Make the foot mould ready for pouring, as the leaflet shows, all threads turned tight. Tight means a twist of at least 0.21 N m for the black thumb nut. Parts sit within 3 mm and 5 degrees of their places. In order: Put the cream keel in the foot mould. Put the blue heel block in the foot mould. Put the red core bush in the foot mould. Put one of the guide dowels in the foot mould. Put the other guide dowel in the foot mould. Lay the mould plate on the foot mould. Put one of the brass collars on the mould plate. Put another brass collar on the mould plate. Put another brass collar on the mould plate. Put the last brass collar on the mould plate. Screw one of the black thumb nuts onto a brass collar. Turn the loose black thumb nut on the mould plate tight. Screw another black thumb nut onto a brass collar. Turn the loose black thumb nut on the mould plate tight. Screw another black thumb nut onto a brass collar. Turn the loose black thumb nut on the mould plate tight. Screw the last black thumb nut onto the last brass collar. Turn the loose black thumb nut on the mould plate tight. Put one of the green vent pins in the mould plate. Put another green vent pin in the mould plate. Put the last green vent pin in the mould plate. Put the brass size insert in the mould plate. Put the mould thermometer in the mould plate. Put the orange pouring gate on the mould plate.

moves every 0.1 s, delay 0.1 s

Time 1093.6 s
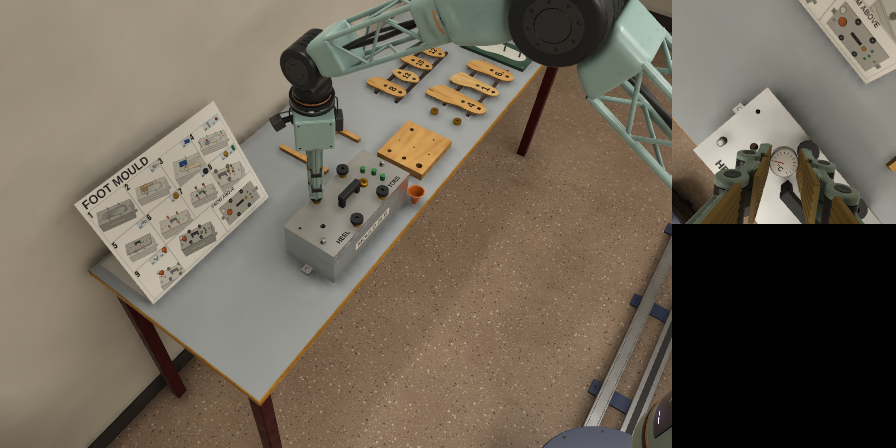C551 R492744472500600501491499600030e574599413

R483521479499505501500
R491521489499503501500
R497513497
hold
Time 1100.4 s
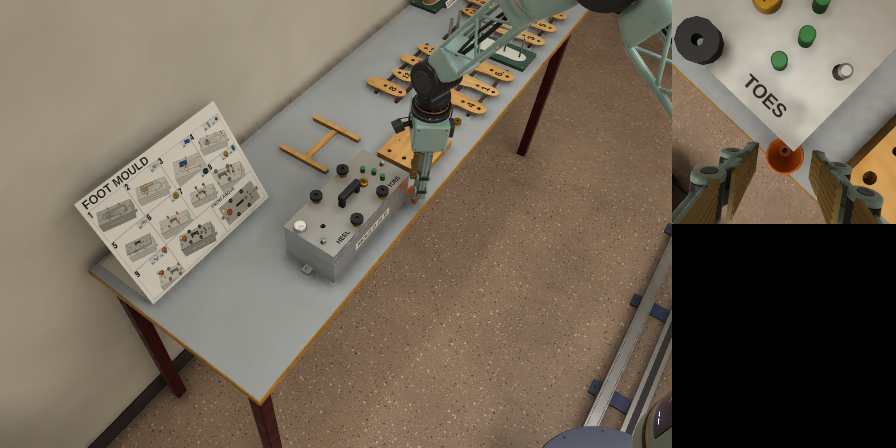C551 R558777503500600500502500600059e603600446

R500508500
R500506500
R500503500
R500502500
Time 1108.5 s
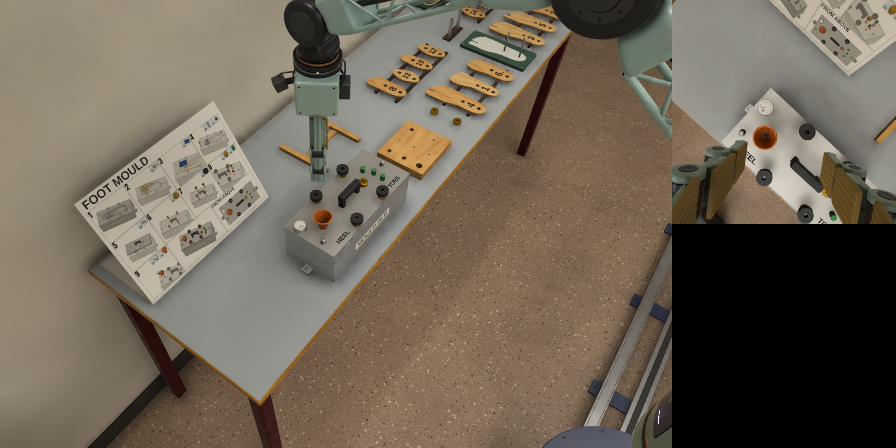C551 R494720470500600500504500600084e583585410

hold
hold
hold
hold
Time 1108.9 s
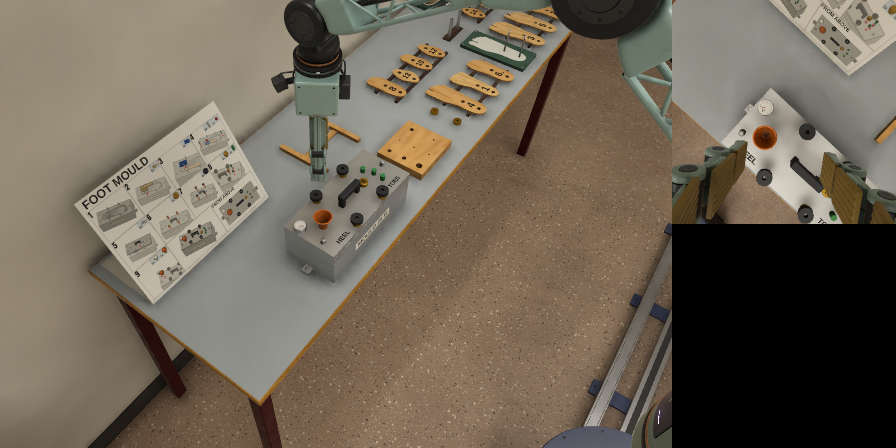C551 R494720470500600500504500600084e583585410

done
